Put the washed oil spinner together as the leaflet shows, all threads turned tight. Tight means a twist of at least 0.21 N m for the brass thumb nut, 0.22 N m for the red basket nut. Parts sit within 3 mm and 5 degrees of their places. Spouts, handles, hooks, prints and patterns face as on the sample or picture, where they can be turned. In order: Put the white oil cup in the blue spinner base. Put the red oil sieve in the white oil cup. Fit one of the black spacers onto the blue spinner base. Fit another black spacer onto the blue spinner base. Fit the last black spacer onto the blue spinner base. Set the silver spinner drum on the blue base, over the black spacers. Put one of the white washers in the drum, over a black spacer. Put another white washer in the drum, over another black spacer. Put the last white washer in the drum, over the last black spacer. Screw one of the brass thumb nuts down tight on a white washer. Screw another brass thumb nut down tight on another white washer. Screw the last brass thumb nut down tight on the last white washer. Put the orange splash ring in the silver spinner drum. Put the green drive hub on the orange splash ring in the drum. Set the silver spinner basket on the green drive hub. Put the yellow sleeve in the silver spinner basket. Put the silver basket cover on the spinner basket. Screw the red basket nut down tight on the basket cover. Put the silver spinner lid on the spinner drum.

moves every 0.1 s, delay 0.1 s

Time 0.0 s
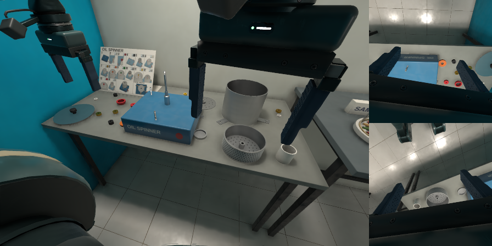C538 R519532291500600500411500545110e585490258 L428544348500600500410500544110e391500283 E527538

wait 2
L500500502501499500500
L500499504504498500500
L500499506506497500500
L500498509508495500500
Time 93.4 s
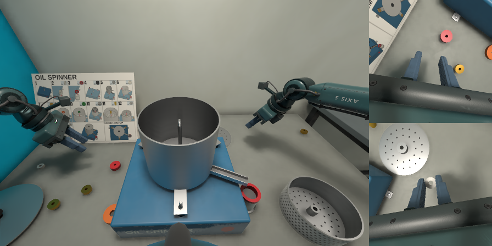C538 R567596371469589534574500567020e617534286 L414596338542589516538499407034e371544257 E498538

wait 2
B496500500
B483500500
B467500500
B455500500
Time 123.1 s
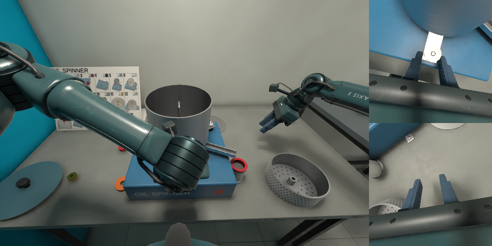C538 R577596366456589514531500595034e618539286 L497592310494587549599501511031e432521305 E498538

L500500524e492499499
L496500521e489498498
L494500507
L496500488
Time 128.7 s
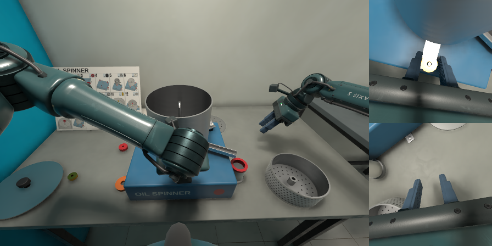C538 R577596366456589514531500595034e618539286 L497593316494587549599501511031e431521305 E498538

L501500476
L505500479
L507499492
L504500513
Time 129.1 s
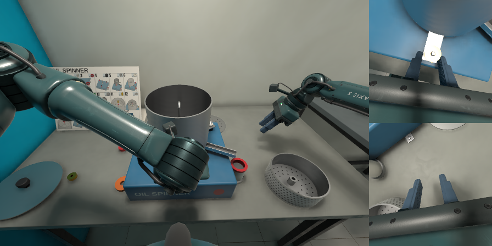C538 R577596366456589514531500595034e618539286 L497593310494587550599501511031e432521305 E498538

L499500525
L496500521
L494501509
L496501495
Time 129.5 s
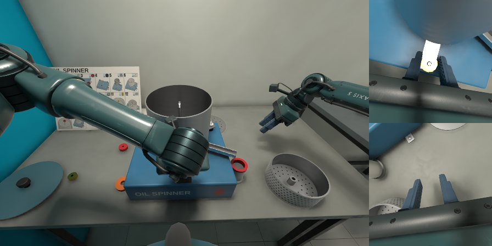C538 R577596366456589514531500595034e618539286 L497592316493587549599501511031e430522305 E498538

L500500488
L502500489
L502500494
L502500499
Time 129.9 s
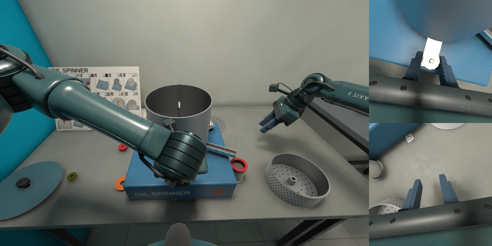C538 R577596366456589514531500595034e618539286 L496593313494587549599501511031e431522305 E498538

hold
hold
hold
L500500500500500500469
hold
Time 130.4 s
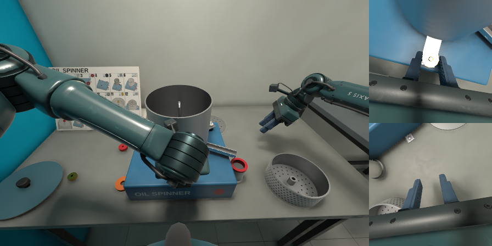C538 R577596366456589514531500595034e618539286 L497593313494587549599501511031e431522305 E498538

hold
hold
L500500500500502500500
L500500500500504500500
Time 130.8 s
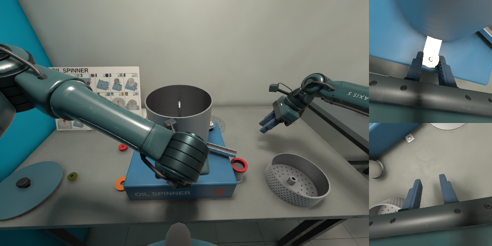C538 R577596366456589514531500595034e618539286 L497593313494587549599501511028e431522305 E498538

L500500500500506500500
L501500500500507500500e495495498
L501500500500507500500
L501500500500507500500
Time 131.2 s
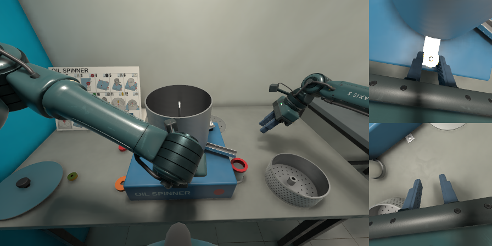C538 R577596366456589514531500595034e618539286 L497593313499587550600501501027e429521305 E498538

L501500500500508500500
L501500500500508500500
L501500500500507500500
L500500500500499500500
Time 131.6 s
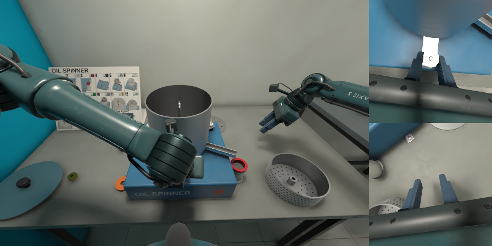C538 R577596366456589514531500595034e618539286 L497593313503587550600501492027e426521304 E498538

hold
hold
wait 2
L500500500500502500500
L500500500500504500500
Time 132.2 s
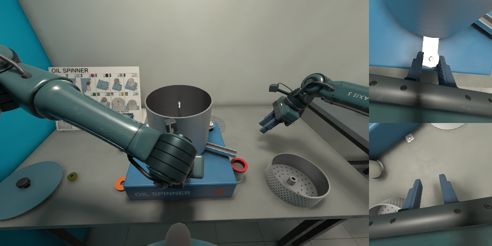C538 R577596366456589514531500595034e618539286 L497593313502587550600501494027e427521304 E498538

L500500500500504500500
hold
hold
L500500500500501500514
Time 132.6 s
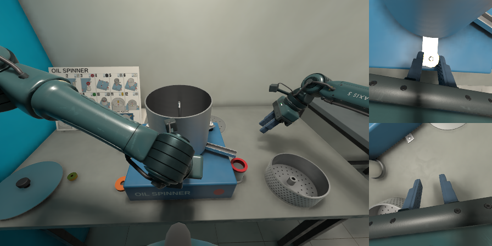C538 R577596366456589514531500595034e618539286 L497593313504587549600501491027e426521304 E498538

hold
hold
hold
L500497500
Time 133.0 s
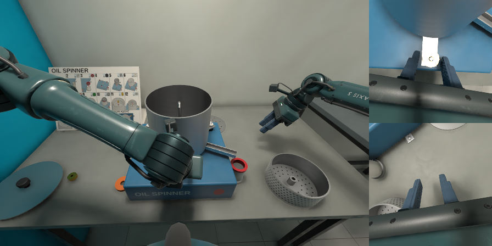C538 R577596366456589514531500595034e618539286 L497593313504587549600501491041e426521304 E498538

L500491500
L498483500500502500500
L494474501500504500500
L483476504500511500506
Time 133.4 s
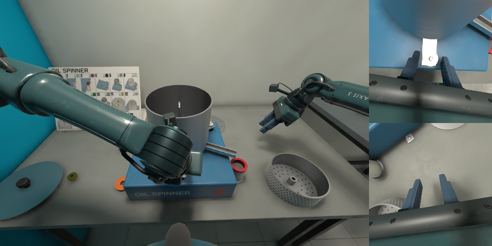C538 R577596366456589514531500595034e618539286 L496588313505587549599501488041e424519303 E498538

L468489506500521500500e440500475
L457500508500527500500e424509463
L454503507500529500500
L453503506500528500500
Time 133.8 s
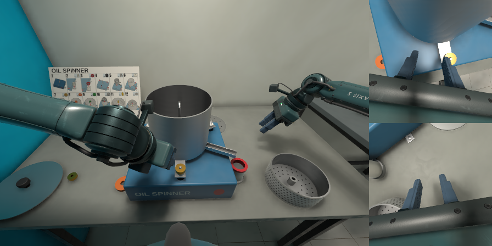C538 R577596366456589514531500595034e618539286 L482584315520587545591500459047e402518292 E498538

L451503503500524500500
L450504500500519501500
L449504497500515501500
L449503494500510501500
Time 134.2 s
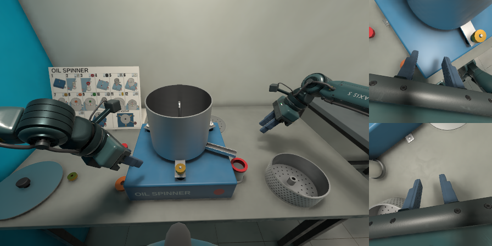C538 R577596366456589514531500595034e618539286 L462585315534587536573500432047e377527269 E498538

L449503492500505500500
L450505490
L451508489
L460516489
